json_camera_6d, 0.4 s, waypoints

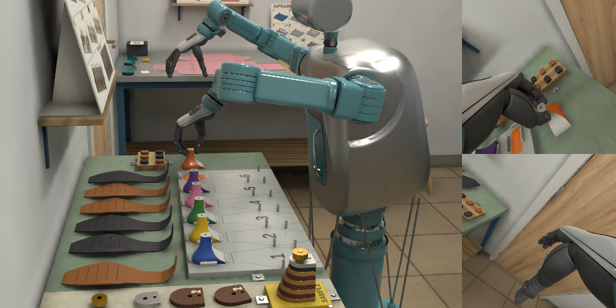R -144 -267 1998, -2 95 32, -99 2 -12, 96, tips 15 -12 123, 24 105 124, 6 106 125. L -118 -12 1737, -2 95 32, 98 -4 17, 17, tips 15 -29 125, 24 -61 125, 6 -62 126. Base. Camera 602, 2 -95 -32
{"right": {"position": [-0.144, -0.267, 1.998], "rotation": [0.118, 0.323, -0.939, -0.993, 0.020, -0.118], "gripper": 0.096, "thumb": [0.015, -0.012, 0.123], "index": [0.024, 0.105, 0.124], "middle": [0.006, 0.106, 0.125]}, "left": {"position": [-0.118, -0.012, 1.737], "rotation": [-0.174, -0.318, 0.932, 0.985, -0.038, 0.171], "gripper": 0.017, "thumb": [0.015, -0.029, 0.125], "index": [0.024, -0.061, 0.125], "middle": [0.006, -0.062, 0.126]}, "base": [0.000, 0.000, 0.000]}

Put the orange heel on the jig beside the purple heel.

{"right": {"position": [-0.144, -0.267, 1.998], "rotation": [0.118, 0.323, -0.939, -0.993, 0.020, -0.118], "gripper": 0.096, "thumb": [0.015, -0.012, 0.123], "index": [0.024, 0.105, 0.124], "middle": [0.006, 0.106, 0.125]}, "left": {"position": [-0.118, -0.022, 1.734], "rotation": [-0.174, -0.318, 0.932, 0.985, -0.038, 0.171], "gripper": 0.000, "thumb": [0.016, -0.040, 0.122], "index": [0.023, -0.060, 0.124], "middle": [0.006, -0.058, 0.124]}, "base": [0.000, 0.000, 0.000]}
